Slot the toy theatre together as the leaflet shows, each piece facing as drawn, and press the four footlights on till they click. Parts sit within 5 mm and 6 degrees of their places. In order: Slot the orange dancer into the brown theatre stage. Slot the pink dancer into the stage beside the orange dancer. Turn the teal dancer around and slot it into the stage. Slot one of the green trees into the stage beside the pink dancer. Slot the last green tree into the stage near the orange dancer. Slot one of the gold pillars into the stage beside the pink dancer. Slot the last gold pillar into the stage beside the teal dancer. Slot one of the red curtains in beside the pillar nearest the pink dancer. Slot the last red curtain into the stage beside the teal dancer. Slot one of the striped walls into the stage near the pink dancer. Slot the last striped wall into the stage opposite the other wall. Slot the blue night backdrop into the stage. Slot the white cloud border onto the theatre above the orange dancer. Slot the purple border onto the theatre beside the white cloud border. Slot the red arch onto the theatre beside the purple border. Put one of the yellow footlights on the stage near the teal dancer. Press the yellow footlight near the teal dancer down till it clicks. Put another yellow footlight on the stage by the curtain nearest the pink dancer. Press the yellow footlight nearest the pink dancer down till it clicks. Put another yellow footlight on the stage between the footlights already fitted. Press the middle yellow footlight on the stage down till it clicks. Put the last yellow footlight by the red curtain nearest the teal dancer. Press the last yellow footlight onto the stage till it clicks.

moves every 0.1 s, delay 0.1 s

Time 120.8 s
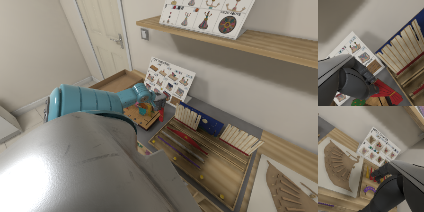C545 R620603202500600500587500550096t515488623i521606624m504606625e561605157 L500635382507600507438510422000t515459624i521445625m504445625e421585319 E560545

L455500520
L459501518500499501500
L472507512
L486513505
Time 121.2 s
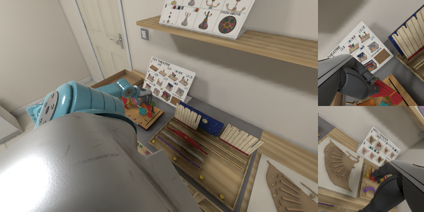C545 R620603202500600500587500550096t515488623i521606624m504606625e561605157 L481635391506600507439510421000t515459624i521445625m504445625e413576317 E560545

L495510502
hold
hold
hold
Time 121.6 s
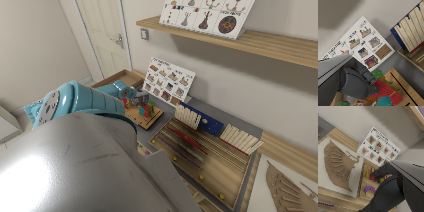C545 R620603202500600500587500550096t515488623i521606624m504606625e561605157 L477638392506600507439510421000t515459624i521445625m504445625e413575317 E560545

L500503494
L499506490
L499507492
L500508496
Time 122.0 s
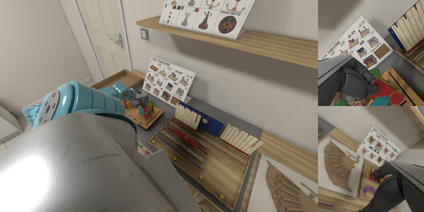C545 R620603202500600500587500550096t515488623i521606624m504606625e561605157 L477640390506600508439509421000t515459624i521445625m504445625e412576315 E560545

L500509499
L500509500
L500509500
L500510500
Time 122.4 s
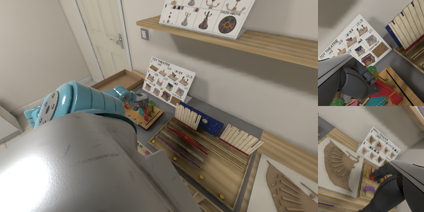C545 R620603202500600500587500550096t515488623i521606624m504606625e561605157 L477644389506600507439509421000t515459624i521445625m504445625e413578314 E560545

L500512500t501482493
L500512500
L500508500
hold
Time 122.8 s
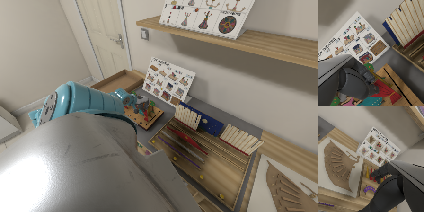C545 R620603202500600500587500550096t515488623i521606624m504606625e561605157 L477648389506600508439510421000t515459624i521445625m504445625e415580314 E560545

L499502499
hold
Lt501487495i500509496m500505497
Lt500495499i500503499m500502499
L500503499t500501500i500499500m500499500
Lt500501500i499499500m500499500
L499502500t500502500i500498500m500498500
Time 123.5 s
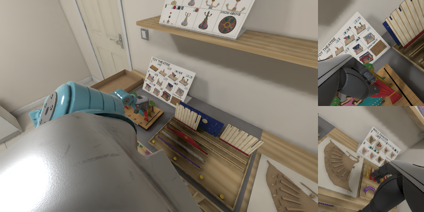C545 R620603202500600500587500550096t515488623i521606624m504606625e561605157 L477648389506600508439510421000t514460625i521445625m504445625e415580315 E560545

L500499500t500502500i500498500m500497500
L500496500t500506500i500494500m500495500
L500487500i500495500
L502477500i500498500m500498500e493488502
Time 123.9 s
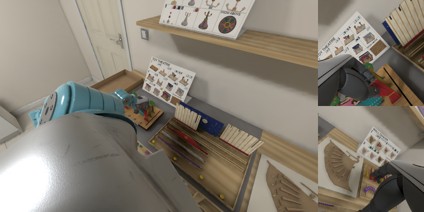C545 R620603202500600500587500550096t515488623i521606624m504606625e561605157 L477648389506600507439509421006t514463625i521442625m504441625e414580314 E560545

L513473498t501502500
L525474496500501499500
L538481495501501499500
L547489493
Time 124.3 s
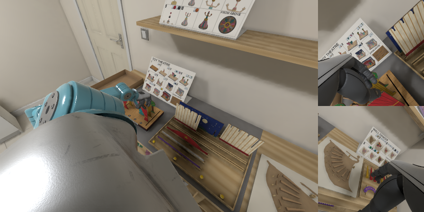C545 R620603202500600500587500550096t515488623i521606624m504606625e561605157 L482638388507599508439510422013t515467625i521439625m504439625e414578316 E560545

L551492493
L551493493501501499500
L551493493
L551493492501501499500
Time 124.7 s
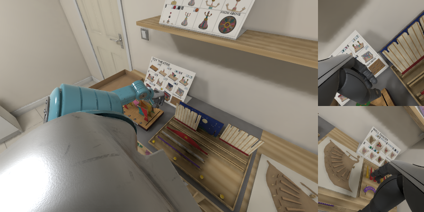C545 R620603202500600500587500550096t515488623i521606624m504606625e561605157 L503634385507599509438511422013t515467625i521439625m504439625e424585322 E560545

L551492492
L550493492501501499500
L549494493
L547495493500501499500
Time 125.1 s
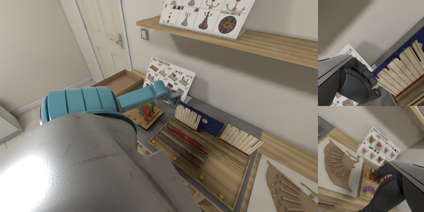C545 R620603202500600500587500550096t515488623i521606624m504606625e561605157 L525631382508599510437513423013t515467625i521439625m504439625e439592329 E560545

L538497494
L527500496501501499500
L514501498
hold
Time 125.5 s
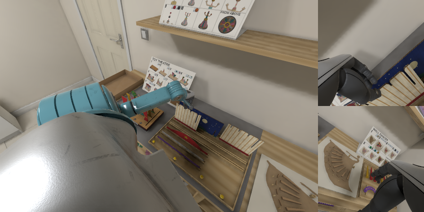C545 R620603202500600500587500550096t515488623i521606624m504606625e561605157 L542629379509599511437514424013t515467625i521439625m504439625e454596331 E560545

hold
hold
L500500500
L500502500
L500510500
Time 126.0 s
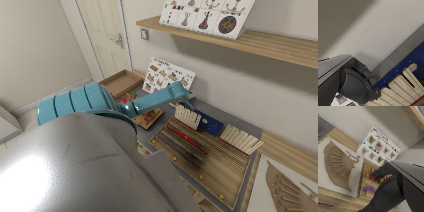C545 R620603202500600500587500550096t515488623i521606624m504606625e561605157 L543630379509599511437514424013t515467625i521439625m504439625e455596331 E560545

L501519501
L501521501
L500518500t500496500i500503500m500503500
L500511500499500501500t500494500i500505500m500505500
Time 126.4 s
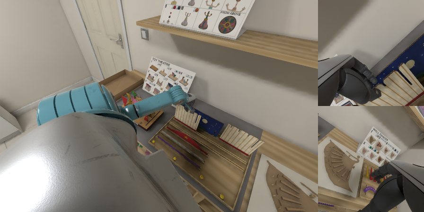C545 R620603202500600500587500550096t515488623i521606624m504606625e561605157 L543636379509599511437514424013t515467625i521439625m504439625e456598329 E560545

Lt500494500i500505500
L500500501499500501500t500494500i500506500m500505500
L500500501498500501500t500494500i500506500m500505500
L500500500498500502500t500499500i500502500m500505500
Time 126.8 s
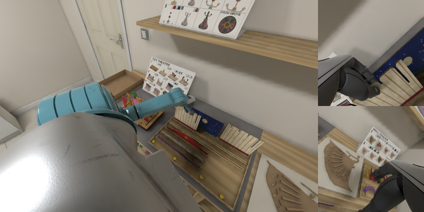C545 R620603202500600500587500550096t515488623i521606624m504606625e561605157 L543639380508599510436512424002t515462625i521444626m504444625e456598329 E560545

L500499500t500491497i500505498m501502499
L500492500t501484494i500508496m501503498
L500484500t502478491i499512495m501504497
L500477500i499512495m500506497
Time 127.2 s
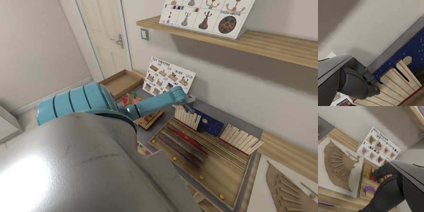C545 R620603202500600500587500550096t515488623i521606624m504606625e561605157 L543637379506600508436510424000t515460625i521446626m504445626e457598330 E560545

L500474500i499513494m500507496
L500474500499500500500i499514494
L500477501
L501487500
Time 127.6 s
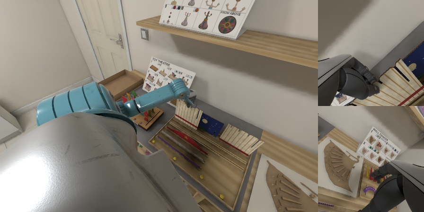C545 R620603202500600500587500550096t515488623i521606624m504606625e561605157 L543627379506600508436510424000t515459625i522446625m504445625e457595333 E560545

L500496500
hold
L500500500
L499499501500499500500
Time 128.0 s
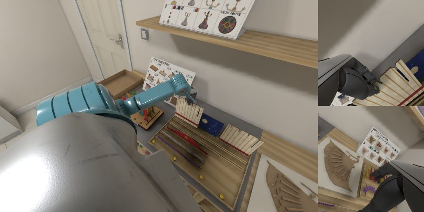C545 R620603202500600500587500550096t515488623i521606624m504606625e561605157 L543623380506600507436510424000t515459625i521446625m504445625e457594334 E560545

L490494505500495500500
L480488510500491500500
L469482515500487501500
L462478519500484500500
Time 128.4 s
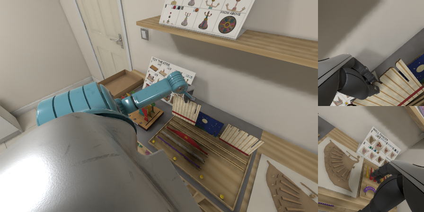C545 R620603202500600500587500550096t515488623i521606624m504606625e561605157 L537620383506600508444510418000t515459625i521446625m504445625e455593334 E560545

L459476521500482500500
L458476521500481501500
L458475521500481501500e486489505
L458475521500481501500
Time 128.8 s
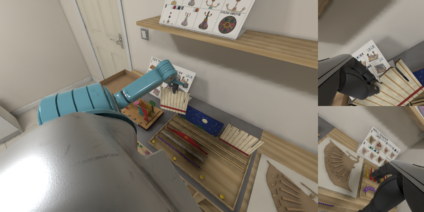C545 R620603202500600500587500550096t515488623i521606624m504606625e561605157 L519609392503600509468509406000t515459625i521446625m504445625e448590335 E560545

L458476521500481501500
L458479521500481501500
L459485522500482501500
L459492522500482501500
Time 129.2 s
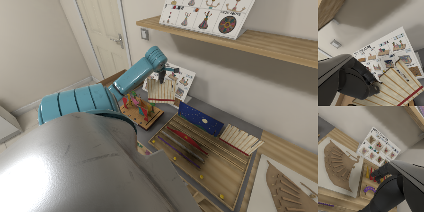C545 R620603202500600500587500550096t515488623i521606624m504606625e561605157 L501600401500600509495509401000t515459625i521446625m504445625e444586337 E560545

L458497521500481501500
L458499521500481500500
L458499521501481500500
L458499521500481501500e495493503
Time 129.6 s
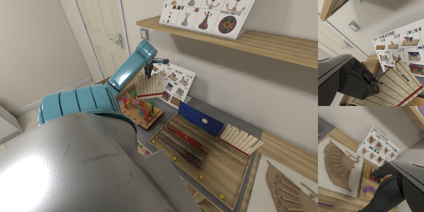C545 R620603202500600500587500550096t515488623i521606624m504606625e561605157 L483598410498600509523509403000t515459625i521446625m504445625e441585337 E560545

L458498521500482501500e495490505
L459498521500482501500
L459499521501481501500
L459499521501481501500
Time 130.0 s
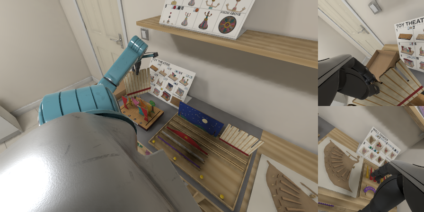C545 R620603202500600500587500550096t515488623i521606624m504606625e561605157 L465598419495600507549509413000t515459625i521446625m504445625e440581339 E560545

L458500521500482501500
L458501522500482500500
L460507521501483500500
L465516518501484501500t503480492
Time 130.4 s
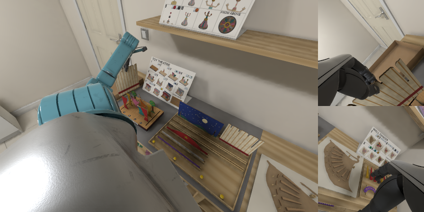C545 R620603202500600500587500550096t515488623i521606624m504606625e561605157 L446598428494600505571508430000t515459625i521446625m504446625e441576343 E560545

L477532512501489501500
L490546506e504508499
L497551503500499501500
L498547502500499501500
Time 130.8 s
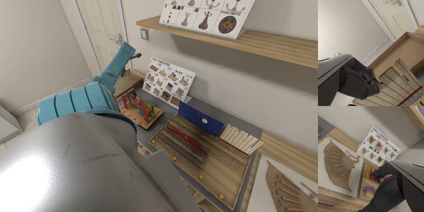C545 R620603202500600500587500550096t515488623i521606624m504606625e561605157 L437614433492600504579509440000t516459625i521446625m504446625e444575344 E560545

L499538501501499500500
L500527500
L500514500
L500504500
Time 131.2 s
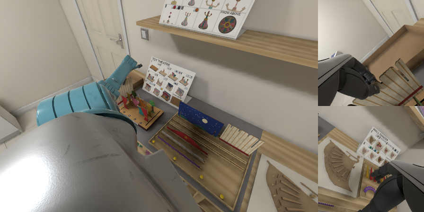C545 R620603202500600500587500550096t515488623i521606624m504606625e561605157 L437628433492600505580509441000t516459625i521446625m504446625e447579343 E560545

hold
L500500500
L501500500
L505502499
L510505498
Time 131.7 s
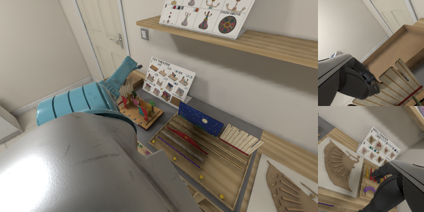C545 R620603202500600500587500550096t515488623i521606624m504606625e561605157 L437629433492600505580510441000t516459625i521446625m504446625e447579343 E560545

L509507499
L506508499
L503509499
L501509500
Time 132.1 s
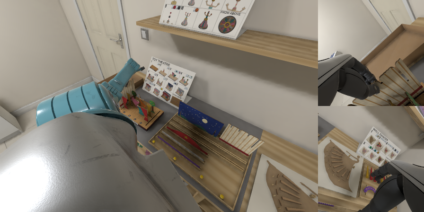C545 R620603202500600500587500550096t515488623i521606624m504606625e561605157 L440632432492600505580510441000t516459625i521446625m504446625e449581343 E560545

L500510500
L499511500
L499512500500501499500
L499512501
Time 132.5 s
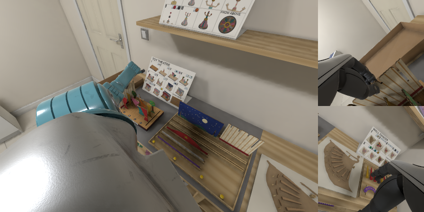C545 R620603202500600500587500550096t515488623i521606624m504606625e561605157 L440636433492600505580509440000t516459625i521446625m504446625e451582343 E560545

L499508500
hold
L500503500499500500500
hold
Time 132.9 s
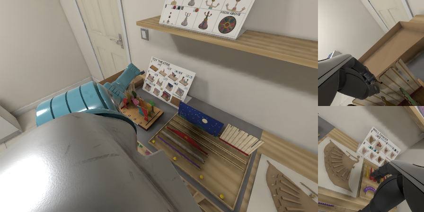C545 R620603202500600500587500550096t515488623i521606624m504606625e561605157 L440638433493600505579509440000t516459625i521446625m504446625e452582343 E560545

hold
Lt502485495i499510496m500505498
Lt501495499i500503499m500502500
Lt500501500i500499500m500499500
Lt500501500i500499500m500499500
L501502500t500502500i500498500m500498500
L500498500t500502500i500498500m500497500
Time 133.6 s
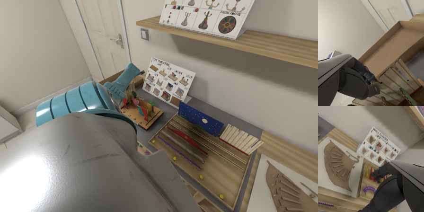C545 R620603202500600500587500550096t515488623i521606624m504606625e561605157 L440639433493600504579509440002t515461625i521445626m504444625e452582344 E560545

L500486500t500506500i500494500m500494500
L502475499i500495500m500495500
L513473493500503500500t500504499i500497500m500498500
L526478486500507500500
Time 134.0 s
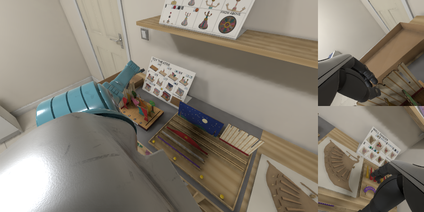C545 R620603202500600500587500550096t515488623i521606624m504606625e561605157 L441633433493600505579509440011t515466625i521440626m504439625e450581343 E560545

L538488479500511500500
L545496475500513500500
L548501473500513500500e496515484
L548502473500513500500e498513487
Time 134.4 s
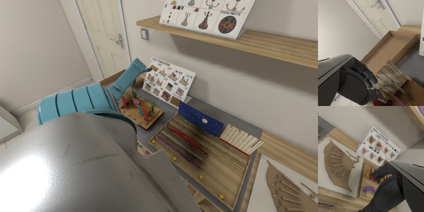C545 R620603202500600500587500550096t515488623i521606624m504606625e561605157 L455627425493600506570509429013t515468624i521439626m504439625e446587337 E560545

L549502472500513499500e502512489
L549502473500514499500
L549501473500514500500
L549501473500513500500
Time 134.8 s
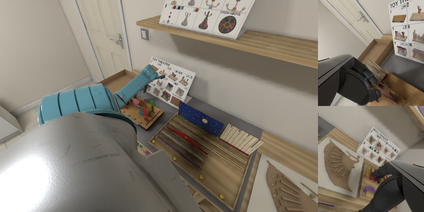C545 R620603202500600500587500550096t515488623i521606624m504606625e561605157 L476628413495599509554510417013t515468624i521439626m504439625e446593331 E560545

L549501474500513499500
L549501474499514499500
L548501473500514500500e513506499
L548501473500513500500e515505500
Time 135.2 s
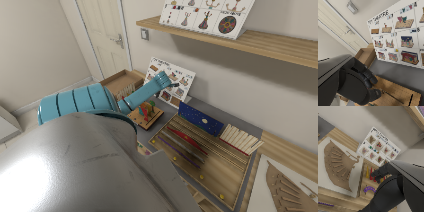C545 R620603202500600500587500550096t515488623i521606624m504606625e561605157 L497628401497599510536510407013t515468624i521439626m504439625e451597329 E560545

L548501474500513500500
L548501474500513499500
L548501473500513499500
L548500473500514500500
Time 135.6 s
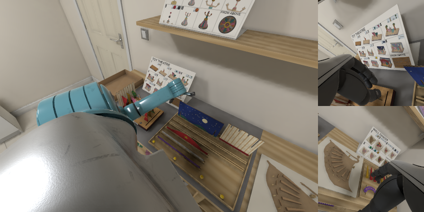C545 R620603202500600500587500550096t515488623i521606624m504606625e561605157 L518628389498599511518511402013t515468624i521439626m504439625e459599328 E560545

L548501474500514500500
L548501474500513499500
L548501473500513499500e526502497
L548501473501514500500e527500497
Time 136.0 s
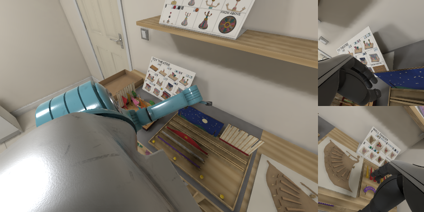C545 R620603202500600500587500550096t515488623i521606624m504606625e561605157 L540628378501599511498511401013t515468624i521439626m504439625e470602326 E560545

L548501474501514500500e528500495
L548500474500513499500e530500494
L548500474500513499500e530499493
L548501473500513499500e530497492
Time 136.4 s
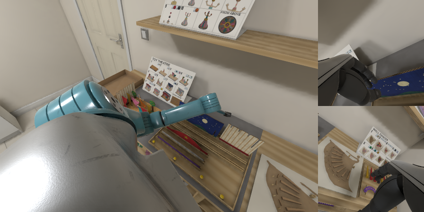C545 R620603202500600500587500550096t515488623i521606624m504606625e561605157 L561629366503599512478512403013t515468624i521439626m504439625e483602325 E560545

L548501473500514499500
L548501473500514500500
L548500474501513500500
L548500474501513499500
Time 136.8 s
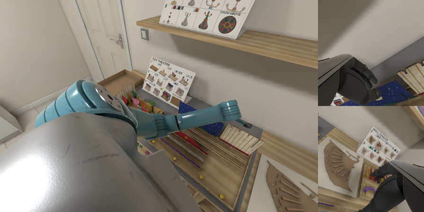C545 R620603202500600500587500550096t515488623i521606624m504606625e561605157 L582629355505599511459513410013t515468624i521439626m504439625e497600321 E560545

L547500474500513499500
L544501475500513499500
L536500480500511499500
L526500485500507500500
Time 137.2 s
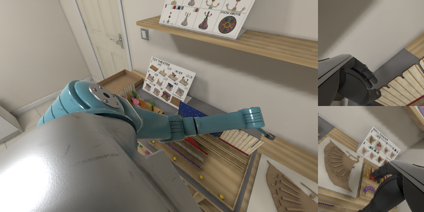C545 R620603202500600500587500550096t515488623i521606624m504606625e561605157 L602629343508599511442514420013t515468624i521439626m504439625e511595315 E560545

L513500492500504500500
L504501498
hold
hold
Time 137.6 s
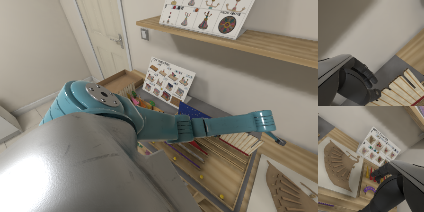C545 R620603202500600500587500550096t515488623i521606624m504606625e561605157 L609629339508599511436514424013t515468624i521439626m504439625e516592313 E560545

L499510500
L499520499
L499522499
L500518500500499500500t500498500i500504500m500503500
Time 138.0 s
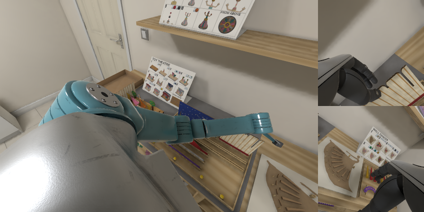C545 R620603202500600500587500550096t515488623i521606624m504606625e561605157 L609634339509599511436514424013t515468624i521439626m504439625e516593312 E560545

L500510500499499500500t500496500i500506500m500505500
L500503500t500496500i500506500m500505500
L500500500499500501500t500496501i500507500m500505500
L500500500498500502500t500496501m500505500
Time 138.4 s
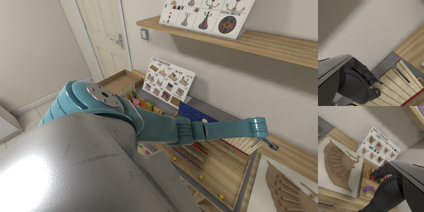C545 R620603202500600500587500550096t515488623i521606624m504606625e561605157 L609639339508599510437513423005t515465624i521444626m504444625e516593311 E560545

Lt500495500i500504499m500505500
L500499500499500501500t500495498i499505498m500501499
L500492500t501488496i499509497m501503498
L500483500t502482493i498513495m501505497
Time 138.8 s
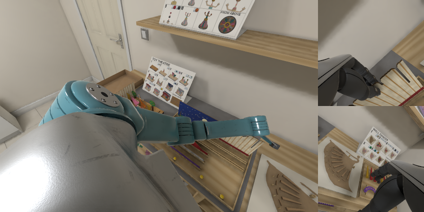C545 R620603202500600500587500550096t515488623i521606624m504606625e561605157 L609638339506599508437510423001t515463625i522447626m504447626e517592311 E560545

L501474501t502481492i498514494m501506496e501495509
L500470501t502480492i498515494m500507497
L500463501
L500457500
